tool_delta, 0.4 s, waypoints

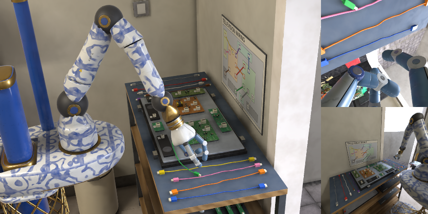R 73 941 1279, 46 85 -25, 74 -52 -43, 34, tips 0 29 102, 20 11 146, -20 12 146. Base. Camera 1053, -3 49 87, 100 6 0

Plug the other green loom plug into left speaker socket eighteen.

R552442525505497503501t500500499i500500500m499500500 B500500500
